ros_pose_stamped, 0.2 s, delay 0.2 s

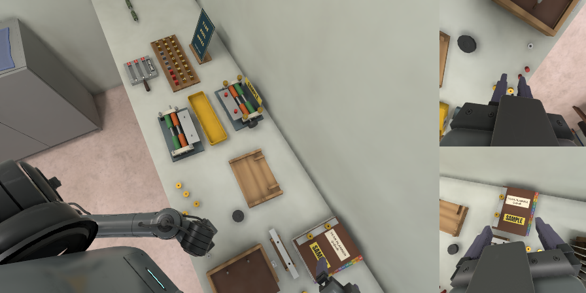R 331 -300 202, 57 0 -82, 0 -100 0, 94. L 149 66 120, 0 0 -100, -99 11 0, 26. Base. Head 42 69. Camera 202 37 902, 27 24 -93, 66 -75 0
right_pose: {position: {x: 0.3305, y: -0.2998, z: 0.2017}, orientation: {x: 0.954, y: 0.000, z: 0.300, w: 0.001}}
right_gripper: {position: 0.0940}
left_pose: {position: {x: 0.1494, y: 0.0656, z: 0.1196}, orientation: {x: -0.668, y: 0.744, z: 0.000, w: 0.002}}
left_gripper: {position: 0.0257}
base: {forward: 0.0000, left: 0.0000, turn_left: 0.000}
head: {pan: 0.725, tilt: 1.200}

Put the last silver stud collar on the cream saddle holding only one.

right_pose: {position: {x: 0.3303, y: -0.3000, z: 0.2018}, orientation: {x: 0.954, y: 0.000, z: 0.300, w: 0.001}}
left_pose: {position: {x: 0.1047, y: 0.0071, z: 0.0810}, orientation: {x: -0.616, y: 0.788, z: 0.000, w: 0.001}}
base: {forward: 0.0000, left: 0.0001, turn_left: 0.000}
